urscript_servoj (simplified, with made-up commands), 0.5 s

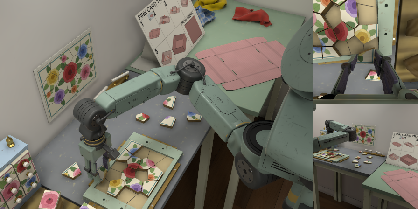R joints 36 100 -80 107 -78 97 -100, 673 153 59, 0 0 -100, 12 99 0, 46. Torso joints 569. Base. Camera 176 680 976, 36 -65 -67, -88 -48 -1
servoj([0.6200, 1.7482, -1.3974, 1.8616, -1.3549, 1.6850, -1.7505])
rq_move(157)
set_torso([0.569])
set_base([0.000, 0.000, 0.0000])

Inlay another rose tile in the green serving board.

servoj([0.5978, 1.7409, -1.3920, 1.9147, -1.3537, 1.6815, -1.7971])
rq_move(170)
